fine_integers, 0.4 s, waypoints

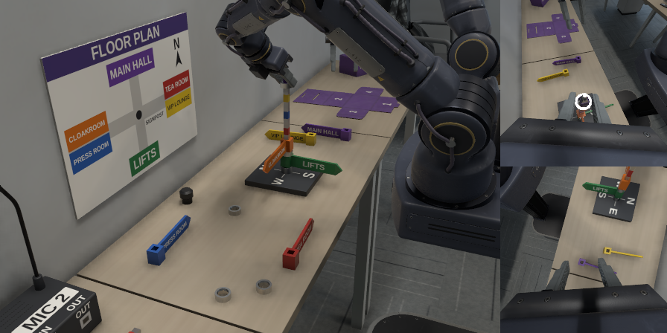R 411 -342 979, -13 36 -92, 94 33 0, 52. L 473 -51 1019, -24 -66 -71, -94 35 0, 28. Base. Camera 17 1063 1381, 41 -80 -44, -90 -44 -4
41059,-34214,97911,-16214,-22885,-3221,5218,47303,-5123,101857,13934,-19994,5798,2820,0,0,0

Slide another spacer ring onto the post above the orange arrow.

41047,-34201,97916,-16214,-22884,-3218,5218,47303,-5123,92857,13954,-19994,5803,40,2,-10,-3
